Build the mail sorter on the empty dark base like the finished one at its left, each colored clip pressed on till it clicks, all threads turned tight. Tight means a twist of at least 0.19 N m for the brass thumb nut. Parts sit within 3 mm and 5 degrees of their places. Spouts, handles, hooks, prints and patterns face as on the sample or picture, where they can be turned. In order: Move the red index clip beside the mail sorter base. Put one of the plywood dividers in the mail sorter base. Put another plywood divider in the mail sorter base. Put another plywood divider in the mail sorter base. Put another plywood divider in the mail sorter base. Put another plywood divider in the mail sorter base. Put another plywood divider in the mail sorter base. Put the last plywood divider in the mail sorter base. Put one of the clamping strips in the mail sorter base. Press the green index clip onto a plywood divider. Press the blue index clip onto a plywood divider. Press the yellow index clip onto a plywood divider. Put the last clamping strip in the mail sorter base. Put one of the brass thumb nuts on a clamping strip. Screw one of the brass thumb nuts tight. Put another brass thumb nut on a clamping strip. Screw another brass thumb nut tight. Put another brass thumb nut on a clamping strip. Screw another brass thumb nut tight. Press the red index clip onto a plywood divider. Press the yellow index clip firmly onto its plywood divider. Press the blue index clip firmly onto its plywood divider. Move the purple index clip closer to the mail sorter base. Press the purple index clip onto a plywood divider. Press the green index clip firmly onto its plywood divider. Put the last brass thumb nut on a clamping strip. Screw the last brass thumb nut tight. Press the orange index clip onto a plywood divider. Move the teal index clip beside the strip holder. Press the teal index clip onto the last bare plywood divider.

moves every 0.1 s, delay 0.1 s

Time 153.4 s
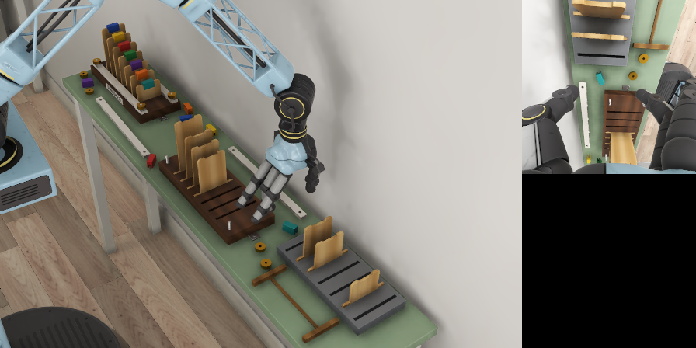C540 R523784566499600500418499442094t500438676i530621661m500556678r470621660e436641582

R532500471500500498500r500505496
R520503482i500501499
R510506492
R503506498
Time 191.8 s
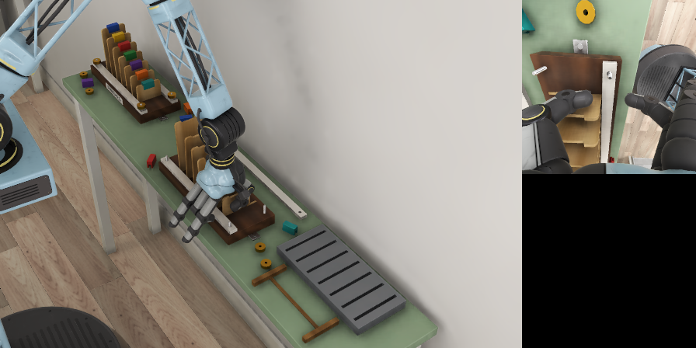C540 R479805578497600505419500442048t500463658i530621661m500534660r470624658e424637605

R499455504500499500500i500504496
R496464509500497500500t500501500i500502498
R492475521499492501500
R488481534499487501500
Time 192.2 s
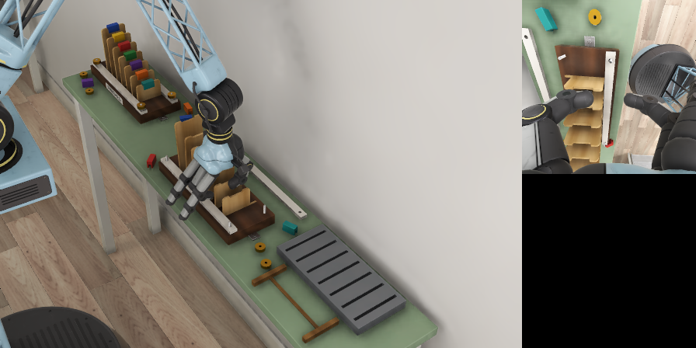C540 R478788580498600505420501440044t500465658i530624657m500533660r470624657e411628606

R485484545499484500500
R483483549500482499500
R482482550500481500500
R481482551500481500500
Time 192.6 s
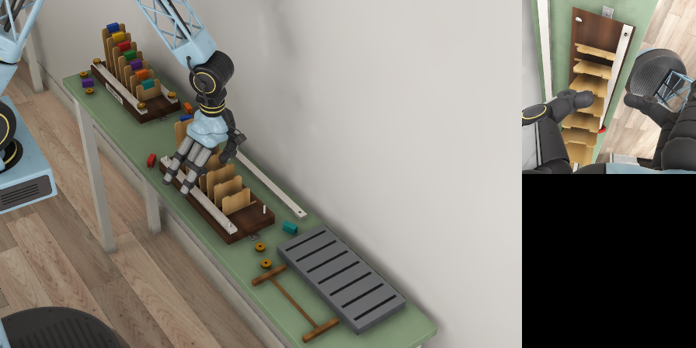C540 R472781598497600503437501423044t500465658i530625657m500533660r470624657e399623611

R482483551500481500500
R482483551500481500500
R482482550500482500500
R482482551500482500500
